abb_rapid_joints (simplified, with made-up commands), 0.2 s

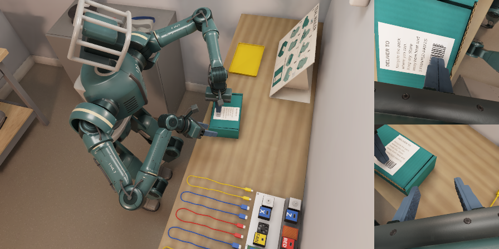R joints 66 39 -65 131 -137 76 25, 453 -33 146, 63 44 -64, 74 -59 31, 60. L joints 107 38 -110 106 -79 73 -17, 444 131 80, 1 -7 -100, -99 -14 0, 0. Torso joints 356. Base. Camera 690 -706 1198, -26 52 -81, 94 33 -9
T_ROB_R: MoveAbsJ [65.5,38.5,-64.7,130.5,-136.8,75.7,25.2], v10, fine, tool0;
T_ROB_R: g_MoveTo 60.0;
T_ROB_L: MoveAbsJ [106.7,37.6,-109.8,105.8,-78.5,73.5,-17.2], v10, fine, tool0;
T_ROB_L: g_MoveTo 0.0;
Set_torso [355.7];
Set_base [0.0,0.0,0.0];

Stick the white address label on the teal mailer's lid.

T_ROB_R: MoveAbsJ [65.6,38.4,-64.7,130.6,-136.8,75.9,25.2], v10, fine, tool0;
T_ROB_L: MoveAbsJ [109.6,41.5,-108.0,107.5,-76.0,76.5,-19.3], v200, fine, tool0;
T_ROB_L: g_MoveTo 40.0;
Set_base [0.0,0.2,0.0];
